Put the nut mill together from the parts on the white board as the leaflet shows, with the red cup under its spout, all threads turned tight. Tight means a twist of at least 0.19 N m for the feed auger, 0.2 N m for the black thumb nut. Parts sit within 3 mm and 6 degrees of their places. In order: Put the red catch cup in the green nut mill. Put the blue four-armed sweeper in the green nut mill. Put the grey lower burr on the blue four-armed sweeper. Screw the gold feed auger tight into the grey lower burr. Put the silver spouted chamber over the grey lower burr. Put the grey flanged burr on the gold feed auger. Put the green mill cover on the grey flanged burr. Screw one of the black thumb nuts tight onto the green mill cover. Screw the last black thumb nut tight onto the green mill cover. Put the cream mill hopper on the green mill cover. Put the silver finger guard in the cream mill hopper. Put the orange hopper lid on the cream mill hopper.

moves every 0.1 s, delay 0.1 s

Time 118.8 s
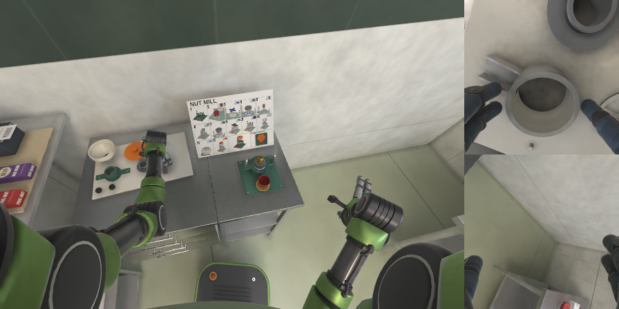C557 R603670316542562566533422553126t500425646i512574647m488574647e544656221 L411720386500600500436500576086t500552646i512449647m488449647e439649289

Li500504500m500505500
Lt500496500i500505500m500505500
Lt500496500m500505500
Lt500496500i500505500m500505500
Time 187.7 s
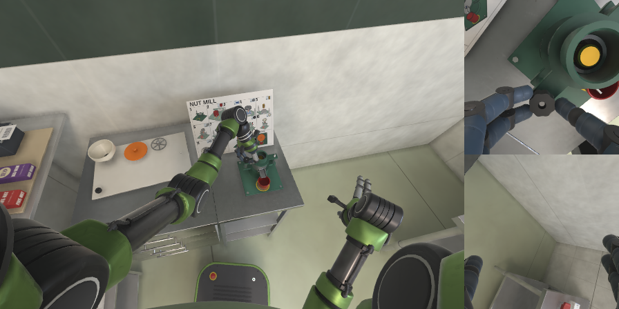C557 R603670316541562566533422553126t500425646i512574647m488574647e543656221 L515698372502600499583498444023t500523644i512482645m488484645e468637303

L499499497500428499500t500499500
L500499498500428499500t500499501i500500501m500499501
L500499499501429499500m500500501
L501499500502433499500t500493498i500504499m500504499
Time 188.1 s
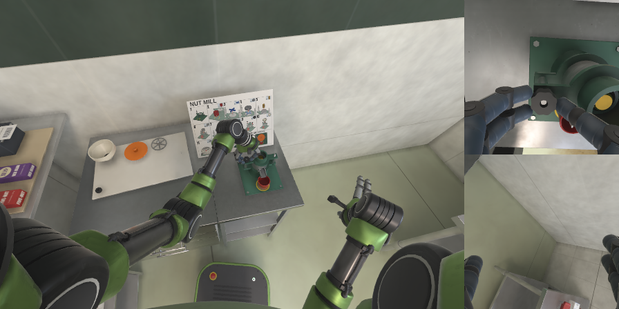C557 R603670316542562566533422553126t500425646i512574647m488574647e543656222 L515698372502600500596498528024t500523645i512482646m488483646e464648290

L500499500502453499500t500488496i500508497m500509497
L500498500502476499500t500487495i500508497m500509497
Lt500487495i500509497m500509497
Lt500488496i500510497
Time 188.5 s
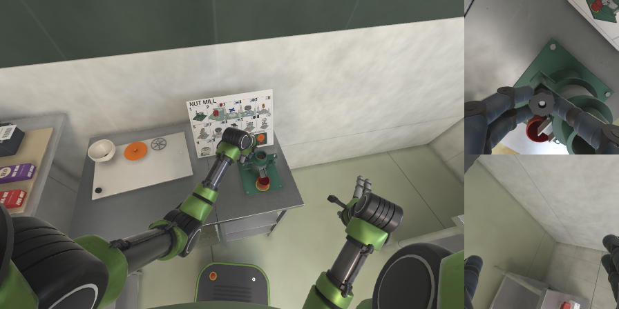C557 R603670316541562566533422553126t500425646i512574647m488574647e543656221 L515698372502600502569497572019t500520644i512483645m488486645e463651281

hold
L498498499500503500500
L498499499500521500500
L498499499500544500500
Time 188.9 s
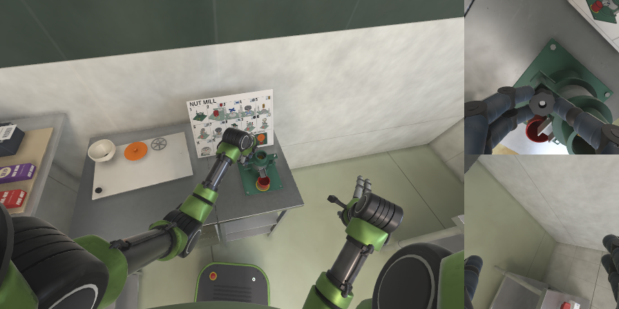C557 R603670316541562566533422553126t500425646i512574647m488574647e543656221 L515698372502600503570497571018t500520644i512484645m488487645e463651281

L498499499500562500500
L499499499500570500500
L499498499499573499500
L500498499499573499500t500490496i500508497m500506498
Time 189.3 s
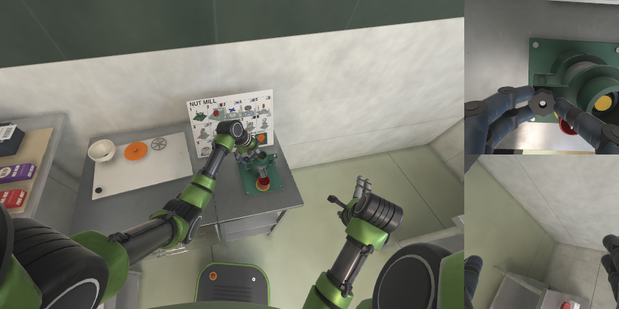C557 R603670316541562566533422553126t500425646i512574647m488574647e543656221 L515699372501600501600499507018t500520644i512484645m488487645e463648289

L500498499499573499500t500496499i500503499m500502499
L500498498499570499500t500501500i500499500m500499500
L500498498498534499500t500502500i500498500m500498500
L501498498498486499500t500502500i500498500m500498500
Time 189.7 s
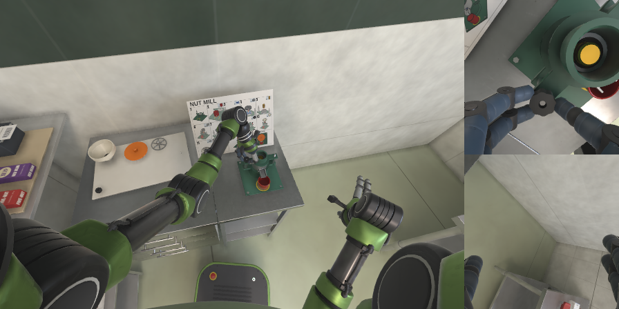C557 R603670316542562566533422553126t500425646i512574647m488574647e543656221 L515699372501600500571499429020t500521644i512483646m488486645e469638303

L500499498499448499500
L499499497500433499500t500501500
L499499497500429499500
L500499498501428499500t500500501i500500501m500499501
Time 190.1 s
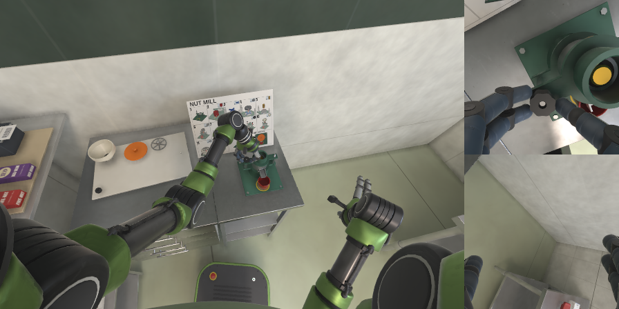C557 R603670316541562566533422553126t500425646i512574647m488574647e543656221 L515699372502600499598498480024t500523644i512481646m488484645e466643297

L501499499501429499500t500498501i500501501
L501499499502432499500t500500501i500499501
L500499500501465499500t500494498i500504499m500504499
L500499499501511499500t500489496i500508497m500509497
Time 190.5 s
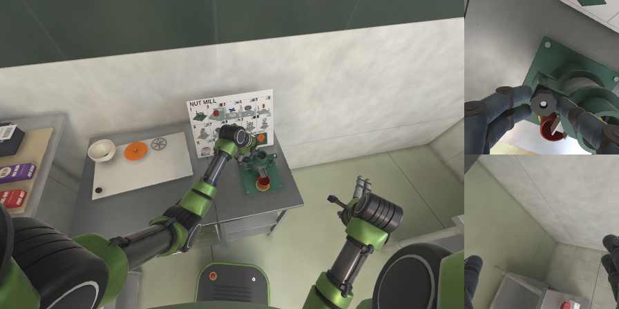C557 R603670316541562566533422553126t500425646i512574647m488574647e543656221 L515698372502600501580498560025t500523645i512481646m488482646e463650284

L499499499500548500500t500485495i500511496m500512496
L499499499500566500500i500510497
L499499499500572499500
L499499498500573499500t500488496m500507498
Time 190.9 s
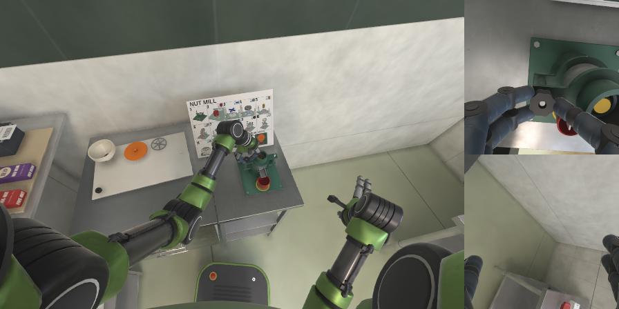C557 R603670316541562566533422553126t500425646i512574647m488574647e543656221 L515699372501600501599499511018t500520644i512484646m488487645e463648288

L500499498499573499500t500494498i500504499m500503499
L500499498499572500500t500501500i500500499m500500499
L500498498498541500500t500502500i500499500m500499500
L500499498499493499500t500503500i500498500m500498500
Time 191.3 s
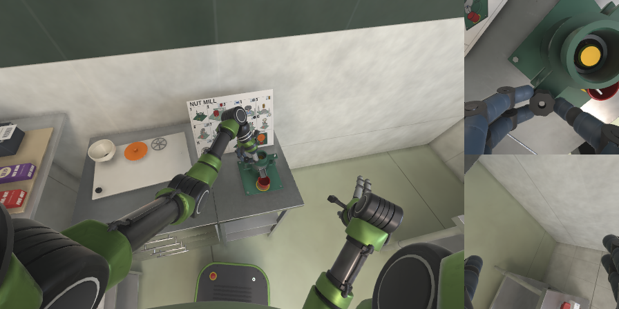C557 R603670316542562566533422553126t500425646i512574647m488574647e543656221 L515699372502600500572499431020t500521644i512482646m488486645e468638303

L500499498500453499500
L499499497500434499500
L499498497500429499500t500499500
L499499498500428499500t500502501i500499501m500497501
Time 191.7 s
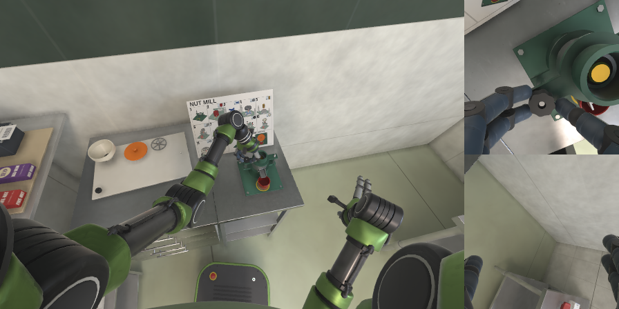C557 R603670316541562566533422553126t500425646i512574647m488574647e543656221 L515699372502600500597498475024t500523644i512481646m488483645e466642298

L500499499501428499500t500498501i500501500
L501499500501430499500t500501501i500500501m500498501
Lt500494498i500504498m500504499
L500499500501502499500t500488496i500508497m500509497
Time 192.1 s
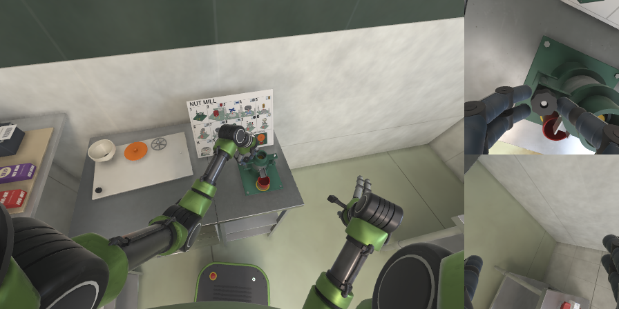C557 R603670316542562566533422553126t500425646i512574647m488574647e543656221 L515699372502600501582498558026t500524646i512481647m488481646e463650285

L499499499501542500500t500485495i500511496m500512496
L499499499501564500500
L499499499500571499500m500507498
L499499499500573499500i500509498
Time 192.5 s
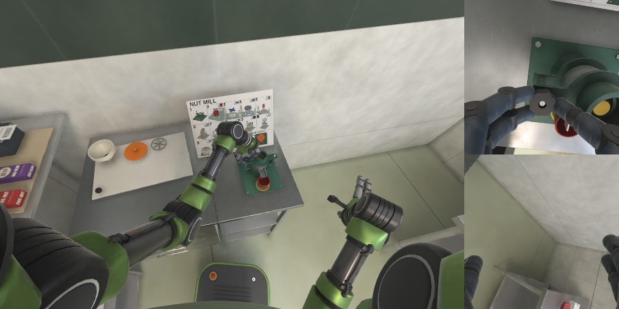C557 R603670316541562566533422553126t500425646i512574647m488574647e543656221 L515699372501600501599499515018t500520644i512484645m488487645e463649287

L499498498499573499500t500493498i500505499m500504499
L499499498499573499500t500499500i500501500m500501500
L500498498498551499500t500502500i500499500m500499500
L500499498499504499500t500503500i500498500m500498500
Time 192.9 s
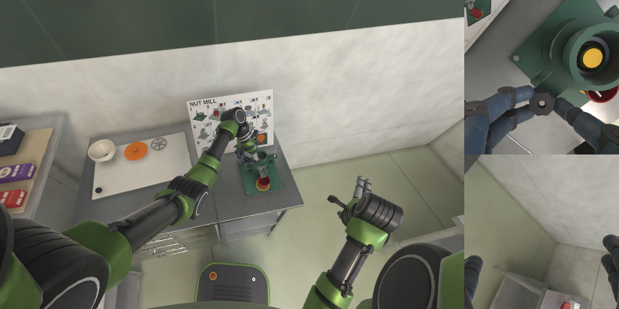C557 R603670316542562566533422553126t500425646i512574647m488574647e543656221 L515699372502600500575499433019t500521645i512483646m488486645e468639302

L500499498499460500500i500499499
L499499498500436500500t500501500
L499498497500429499500t500498500
L500498498501428499500
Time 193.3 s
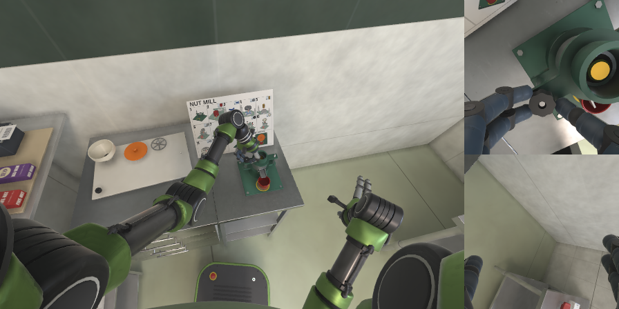C557 R603670316541562566533422553126t500425646i512574647m488574647e543656221 L515699372501600499596499471023t500523644i512482645m488484645e466641299

L500499499501428499500t500501500i500498501m500498501
L500499500501430499500t500495499i500502500m500503500
L500499500502448498500t500489497i500507499m500507498
L500499500502492499500t500486496i500509498m500509497
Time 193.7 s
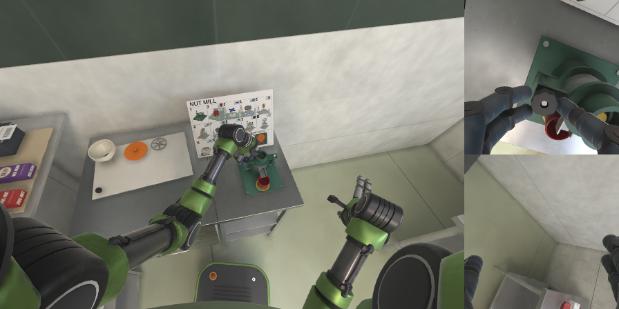C557 R603670316541562566533422553126t500425646i512574647m488574647e543656221 L515699372501600501584499554023t500523645i512482645m488484646e463650285

L499499499501535500500t500486495i500509497m500509497
L498499499500561500500i500509497
L499499499500570499500
L499499499499573499500
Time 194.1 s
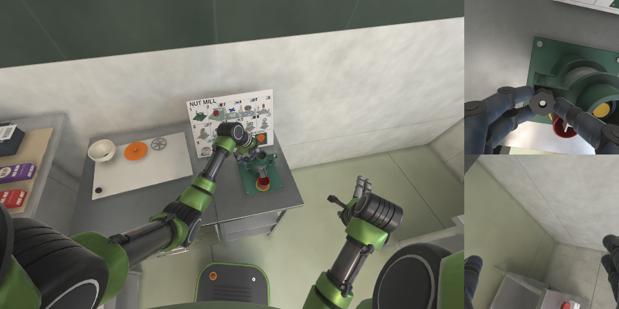C557 R603670316541562566533422553126t500425646i512574647m488574647e543656221 L515699372501600501598499520018t500520644i512484645m488487645e463649287

L499498499499574499500t500492497i500506498m500505498
L500498499499574499500t500498500i500502500m500501500
L500498498499559499500t500501500i500499500m500499500
L501498498499514499500t500502500i500498500m500498500
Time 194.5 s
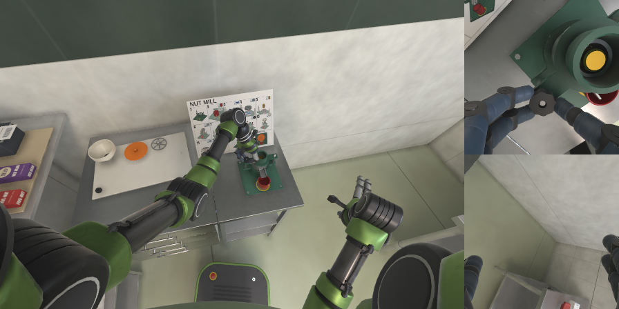C557 R603670316542562566533422553126t500425646i512574647m488574647e543656221 L515699372501600500578499437019t500521644i512483646m488487645e468639302

L501499498499469499500t500502500i500498500m500498500
L500499498499440499500
L499498497500431499500
L499498497500429499500
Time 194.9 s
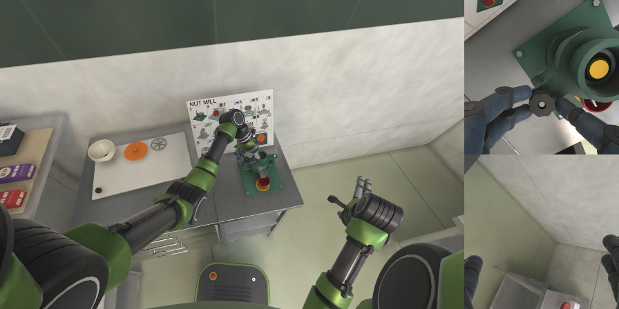C557 R603670316541562566533422553126t500425646i512574647m488574647e543656221 L515699372501600499594499467024t500523644i512481646m488483646e467641299

L500499498501429499500t500497501i500501501m500499501
L501499499501429498500t500501501i500498501m500498501
L501499500502436498500t500496499i500502500m500501500
L500499500502457498500t500491497i500506498m500506498
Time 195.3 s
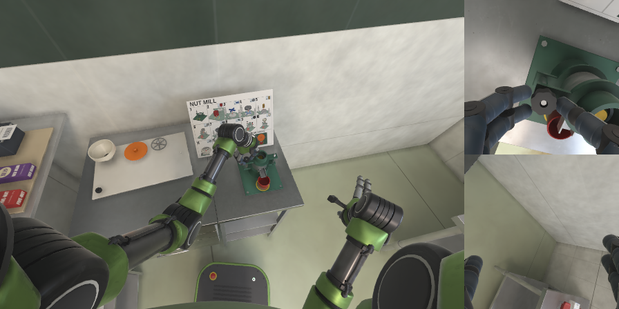C557 R603670316541562566533422553126t500425646i512574647m488574647e543656222 L515699372502600501585498552025t500523646i512481646m488483646e463650286

L500499500t500485494i500512496m500512496
Li500510497
Li500510497
Lt500488496
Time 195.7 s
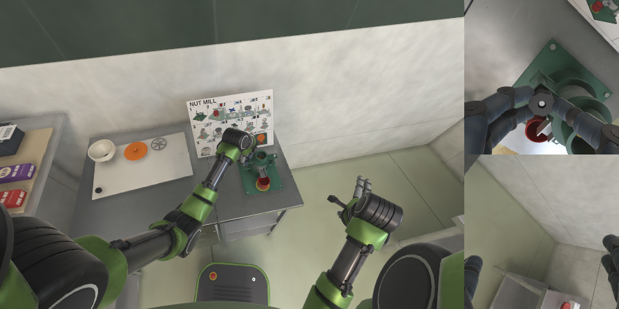C557 R603670316541562566533422553126t500425646i512574647m488574647e543656221 L516699372502600503569496573018t500520644i512483646m488486645e463651281

L498499499500505501500
L498499498500526501500
L498499498500548501500
L498499499499564500500
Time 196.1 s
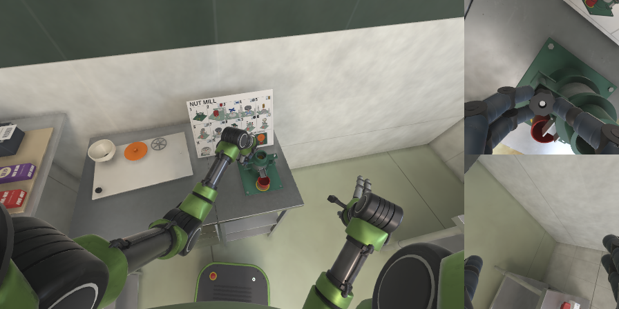C557 R603670316541562566533422553126t500425646i512574647m488574647e543656221 L515699372501600502580498560018t500520644i512484646m488487645e463651282

L499499499499570499500
L499499499499572499500i500509497m500506498
L500499498499573499500t500491497i500507498m500505499
L500499498499573499500t500497499i500502499m500502499
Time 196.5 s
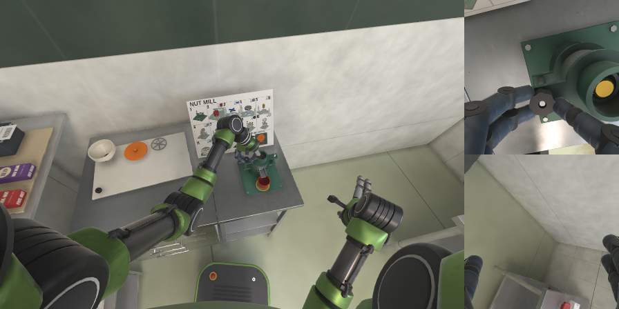C557 R603670316541562566533422553126t500425646i512574647m488574647e543656221 L515699372501600500598499480018t500520644i512484646m488487645e464645293

L500499498498565499500t500501500i500499500m500499500
L500499498499523499500t500502500i500498500m500498500
L500499498499476499500t500503500i500498500m500498500
L499499498500443500500
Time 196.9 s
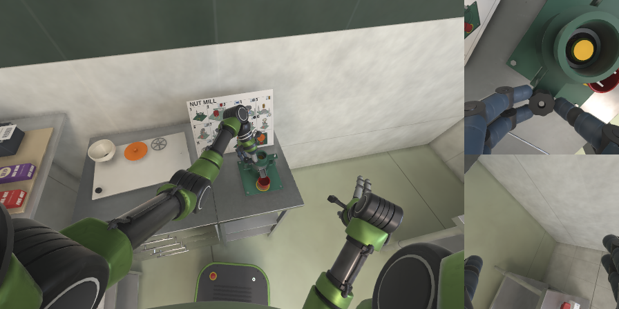C557 R603670316541562566533422553126t500425646i512574647m488574647e543656221 L515699372502600499572498431022t500521644i512481646m488485645e469635305

L499498497500431499500
L499499497500428499500
L500499498501427499500t500498501i500502501m500499501
L501499500501428499500
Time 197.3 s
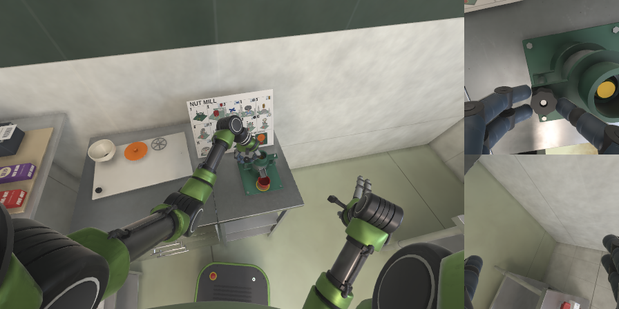C557 R603670316542562566533422553126t500425646i512574647m488574647e543656221 L515699372501600500600499506025t500524644i512480646m488484645e464646293

L501499500502435498500t500499500i500501500m500500501
L500499500502474498500t500494498i500504498m500505498
L500499499501520499500t500488496i500508497m500509497
L499499499500554500500t500487495i500508496m500509496
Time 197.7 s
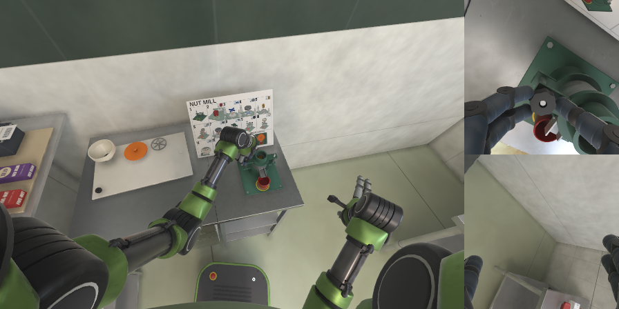C557 R603670316541562566533422553126t500425646i512574647m488574647e543656222 L515699372502600502580497560022t500522645i512483646m488485646e462651283

L499499500500567500500t500487495i500510497m500509497
L499499500500572499500
L499498500500573499500t500490497i500508498m500507498
L500498499499573499500t500496499i500503499m500503499
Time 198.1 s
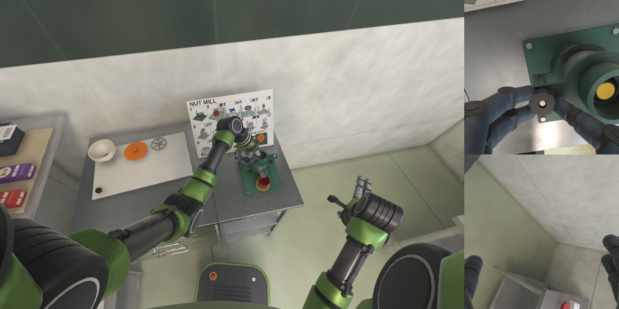C557 R603670316541562566533422553126t500425646i512574647m488574647e543656221 L515699372501600500599499484018t500520644i512484645m488487645e464646292

L500498499499570499500t500501500i500499500m500499500
L501498499499533499500t500502500i500498500m500498500
L501498498499485499500
L500498498499448499500t500501500
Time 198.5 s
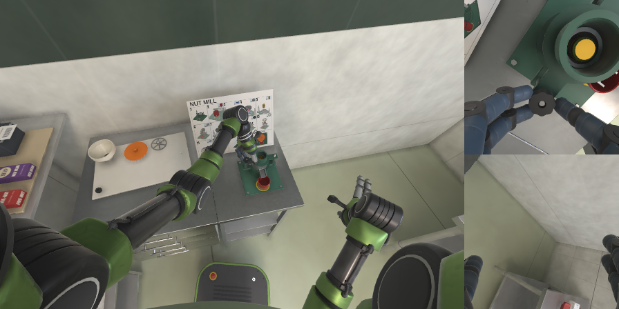C557 R603670316541562566533422553126t500425646i512574647m488574647e543656221 L515699372501600499571498430022t500522644i512482646m488485645e469636305

L499498497500433499500
L499499497500430499500
L500499498501429499500t500500501i500500501m500498501
L500499499501429499500t500503501i500498501m500497501
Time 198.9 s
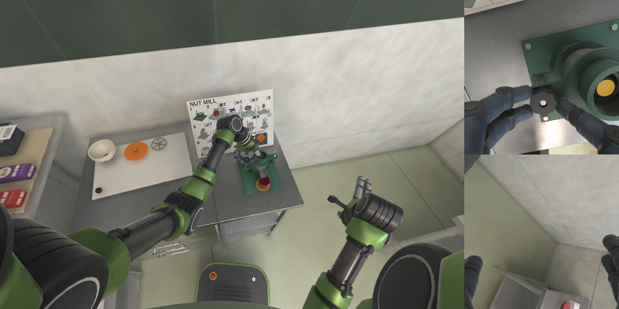C557 R603670316542562566533422553126t500425646i512574647m488574647e543656221 L515699372502600500600498502023t500523644i512482646m488484645e465645294

L501499500501432499500t500497500i500502500m500501500
L501499500501465499500t500491497i500507498m500506498
L501499499501511499500t500485495i500511496m500511496
L499500499501548500500m500509497
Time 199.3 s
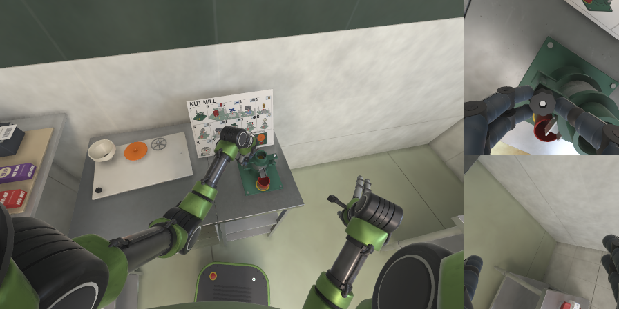C557 R603670316541562566533422553126t500425646i512574647m488574647e543656222 L515699372502600501579498561020t500521644i512483646m488485645e463651283

L499499499500566500500t500488496i500510497
L499499499500571499500
L499499499500573499500
L500499499499573499500t500495498i500505498m500503499
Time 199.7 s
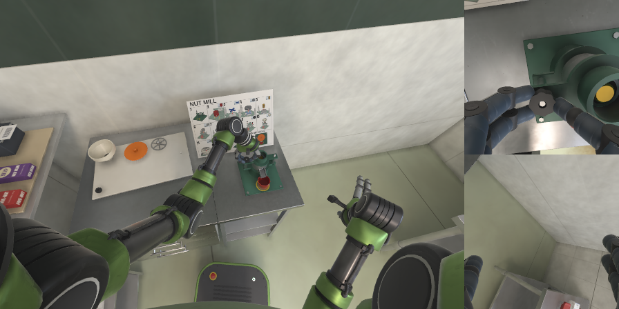C557 R603670316541562566533422553126t500425646i512574647m488574647e543656221 L515699372502600500599498489018t500520644i512484646m488487645e464646292

L500499498499572500500t500501500i500500499m500499500
L500498498498542500500t500502500i500498500m500498500
L500498498499494499500t500502500
L500499498499454499500
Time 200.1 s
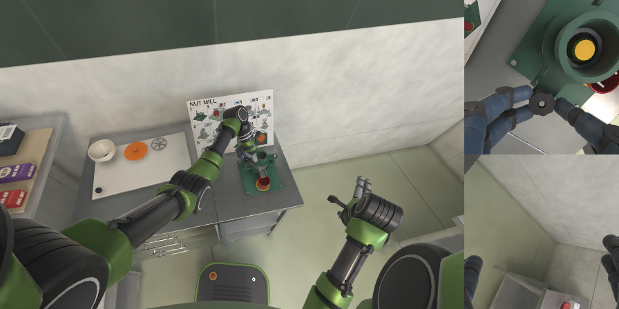C557 R603670316542562566533422553126t500425646i512574647m488574647e543656221 L515699372502600499570498428022t500522644i512481646m488485645e469636305

L499499497500435499500
L499499497500429499500
L499499497500428499500t500502501i500499501m500497501
L500499499500428499500t500499502i500501501m500496502
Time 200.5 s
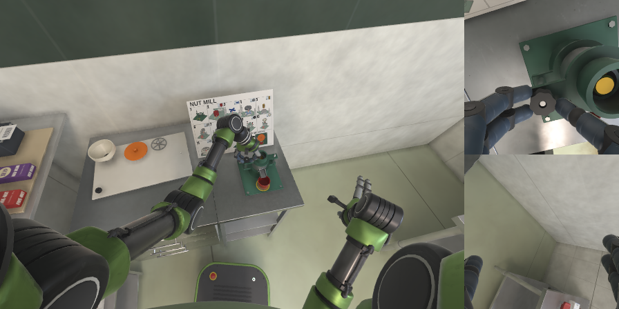C557 R603670316542562566533422553126t500425646i512574647m488574647e543656221 L515699372502600500600498497023t500523644i512481646m488484645e465645294

L501499500501430499500t500502501i500499500m500497501
L501499500502457499500t500495499i500504499m500503500
L500500499502502499500t500488496i500509497m500510497
L499500499501542500500t500485495i500512496m500512496
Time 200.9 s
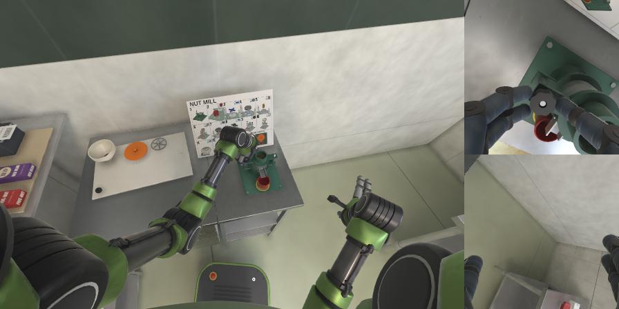C557 R603670316541562566533422553126t500425646i512574647m488574647e543656222 L515699372502600502579497562023t500522645i512482646m488482646e463651283

L499500499500563501500t500490497i500509498m500508498
L499499499500571500500t500488496i500510497m500506498
L499499499499573500500
L500499498499573499500t500493498i500506498m500504499
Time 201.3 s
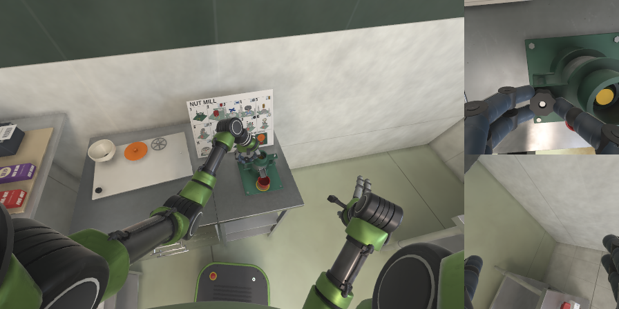C557 R603670316541562566533422553126t500425646i512574647m488574647e543656221 L515699372502600501600499493018t500520644i512484646m488487645e464647291

L500499498499573499500t500499500i500501500m500501500
L500499498499551499500t500502500i500499500m500499500
L500499498499504499500t500503500i500497500m500497500
L500499498499461500500
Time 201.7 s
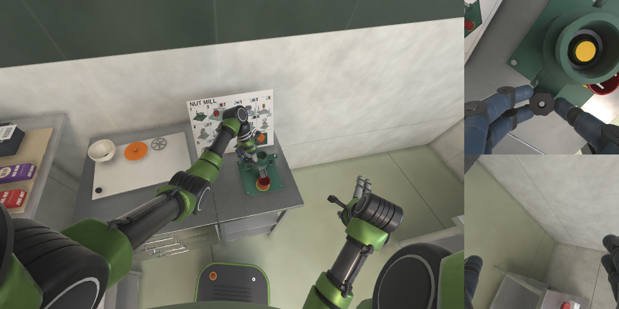C557 R603670316542562566533422553126t500425646i512574647m488574647e543656221 L515699372502600499569498428021t500521644i512482646m488485645e469636305

L499499497499437500500
L499499497500430499500t500499500
L499499498500429499500t500498500
L500499499501429499500t500498501i500502500m500499501
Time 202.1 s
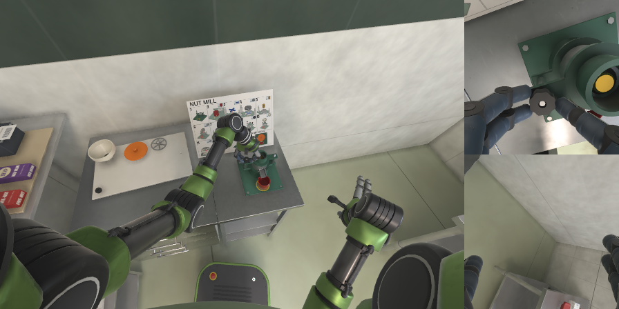C557 R603670316541562566533422553126t500425646i512574647m488574647e543656221 L515699372502600500600498493024t500523644i512480646m488483645e465644295

L500499499501430499500t500501501i500501500
L500499500502440499500t500495499i500504499m500503500
L500499500502462499500t500489496i500508497m500508497
Lt500486495i500510497m500510497
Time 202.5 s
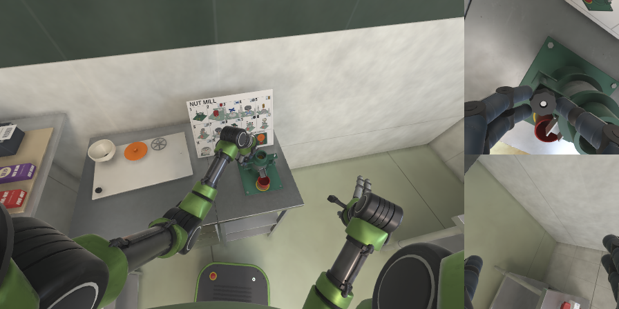C557 R603670316541562566533422553126t500425646i512574647m488574647e543656222 L515699372502600502574498567022t500522645i512483646m488484646e463651283

Lt500486495i500509497m500510496
Lm500510497
hold
L499499499500508500500t500486495i500510497m500511497
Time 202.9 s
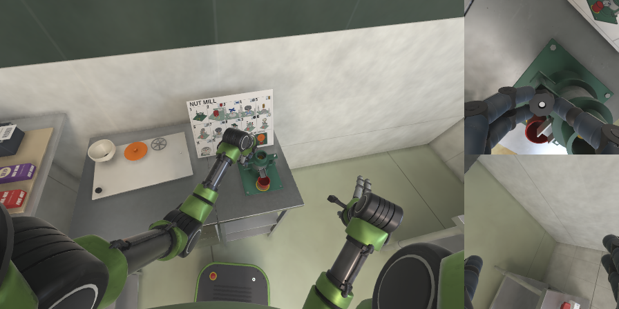C557 R603670316541562566533422553126t500425646i512574647m488574647e543656221 L516699372502600503569497573018t500520644i512485645m488485645e463651281

L498499498500530500500
L498499498499552500500m500510496
L499499499500566500500t500486495i500508497
L499499499500571499500t500487496i500507498m500507497
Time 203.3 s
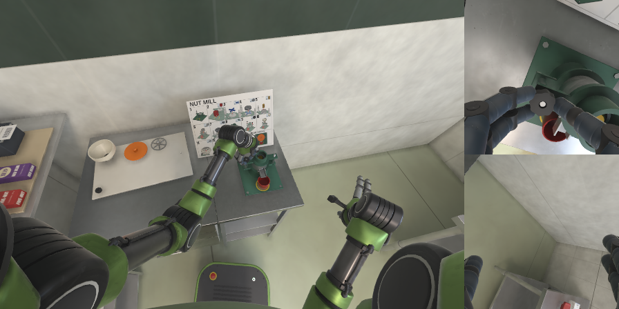C557 R603670316541562566533422553126t500425646i512574647m488574647e543656221 L515699372501600501592498540018t500521644i512485645m488486646e463650284

L499499498500573499500t500488496
L499499498499573499500t500492498i500505499m500505499
L500499498499573500500t500498500i500501500m500501500
L500499498498558500500t500501500i500499500m500499500
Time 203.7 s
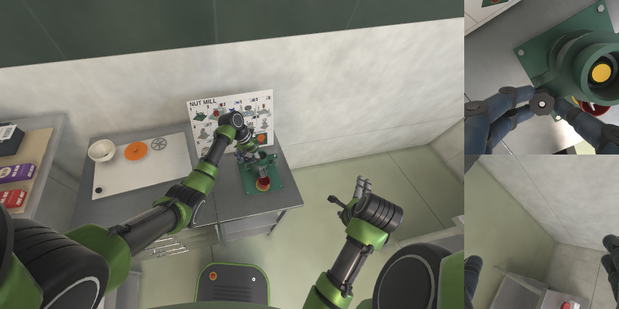C557 R603670316541562566533422553126t500425646i512574647m488574647e543656221 L515699372502600500589499454019t500521644i512484646m488486646e466642298

L500499498498513499500t500502500i500498500m500498500
L500499498499467499500t500503499
L499499498500439500500t500502500
L499499497500430499500t500501500i500499499
